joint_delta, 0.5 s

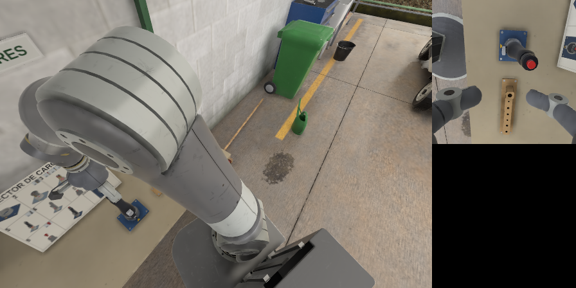R joints -57 15 -22 116 -8 59 -4, 427 281 338, 1 1 -100, 95 32 1, 55, tips 0 -40 163, 30 124 157, 0 38 165, -30 125 157. Torso joints 902. Base. Camera 0 114 943, 50 -34 -80, -57 -82 0

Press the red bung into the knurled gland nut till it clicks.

R498493501517497495506501t500500500i500500500m500501500r500500500 B500500500
